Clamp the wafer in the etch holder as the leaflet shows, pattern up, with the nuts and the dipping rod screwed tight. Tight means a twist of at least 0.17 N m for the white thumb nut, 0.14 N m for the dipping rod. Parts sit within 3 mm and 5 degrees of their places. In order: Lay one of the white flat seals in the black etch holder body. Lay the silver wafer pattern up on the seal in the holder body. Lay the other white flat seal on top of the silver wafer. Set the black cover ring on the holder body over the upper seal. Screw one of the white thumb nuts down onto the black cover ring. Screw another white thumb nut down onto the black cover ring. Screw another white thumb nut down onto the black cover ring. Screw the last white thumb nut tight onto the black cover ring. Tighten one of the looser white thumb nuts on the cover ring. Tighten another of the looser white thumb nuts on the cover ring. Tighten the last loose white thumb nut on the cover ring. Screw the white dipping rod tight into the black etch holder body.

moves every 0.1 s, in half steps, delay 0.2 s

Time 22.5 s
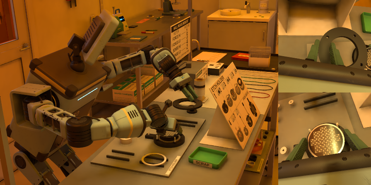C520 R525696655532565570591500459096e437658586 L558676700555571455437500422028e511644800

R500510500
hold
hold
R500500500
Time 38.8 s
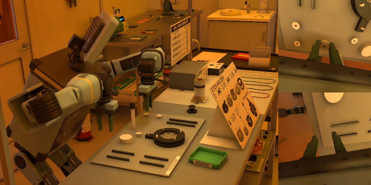C520 R456682639500600500594500465038e411628576 L505685695499600501462500408024e517635771

L511502390501420498500
L489502385499420497500
L479500383499422497500
L478510396498418499500
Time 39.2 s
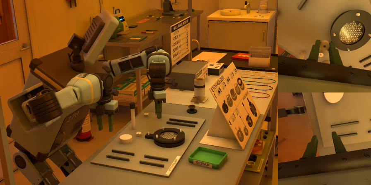C520 R456682639500600500594500465038e411628576 L513685672499600501523501403024e516633749

L481524414498412499500
L488534441500418500500
L494536472500434500500
L499528493498456499500
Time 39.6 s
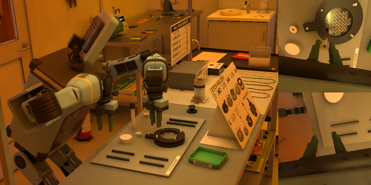C520 R456682639500600500594500465038e411628576 L509688648500600500581500441024e507633724

hold
hold
hold
hold
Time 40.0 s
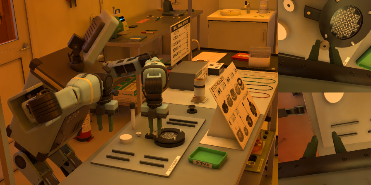C520 R456682639500600500594500465038e411628576 L509692647500600500593500464024e507634724

L505504513
L512508524
L509510519
L502508505
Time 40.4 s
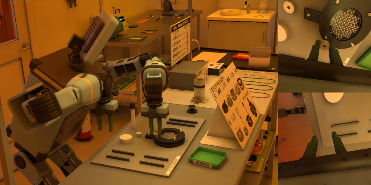C520 R456682639500600500594500465038e411628576 L510693649501600500593499464024e509634726

L500508500
L500510500
L500514500
L500518500
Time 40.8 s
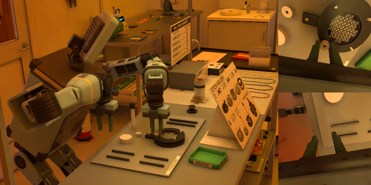C520 R456682639500600500594500465038e411628576 L510695650500600500593500464024e509635727

L500514500
hold
hold
L500506500500548500500e501502503
L501506498500598500500
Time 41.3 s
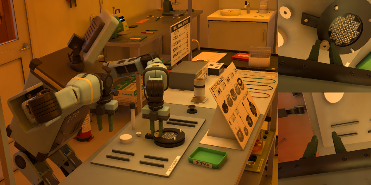C520 R456682639500600500594500465038e411628576 L510697650500600500593500464024e510636727

L501506498500616500500
L500506500500618500500
L500506500500618500500
L500506500500618500500
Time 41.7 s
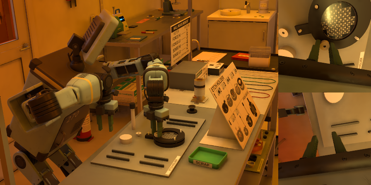C520 R456682639500600500594500465038e411628576 L510697650500600500559500419024e510637727

L500506500498618499500
L500504500498620499500
L500504500501618498500
L500504500501618498500
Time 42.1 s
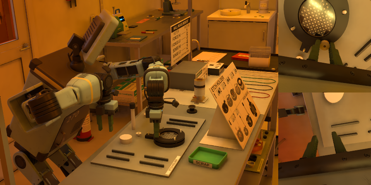C520 R456682639500600500594500465038e411628576 L510697650500600500475500403024e511641727

L500504500500618500500e500504500
L500504500500620500500
L500504500500618500500
L500504500500618500500
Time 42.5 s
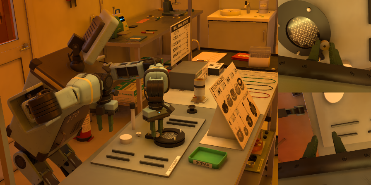C520 R456682639500600500594500465038e411628576 L510697650500600500409500458024e511643727

L500504500498618499500
L500504500498618499500
L500504500501620498500
L500504500501620498500
